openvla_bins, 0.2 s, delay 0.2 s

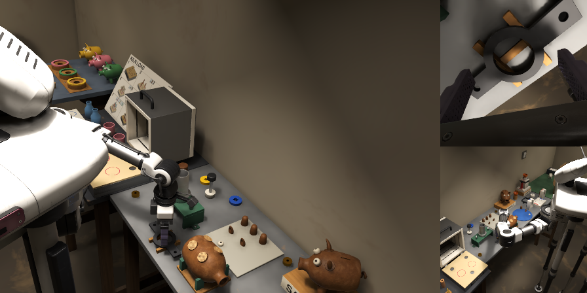R -176 266 1350, -9 85 52, 9 53 -84, 93. Base. Camera 1012, 8 -84 -53

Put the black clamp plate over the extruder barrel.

128 128 128 122 191 167 217 128 128 128
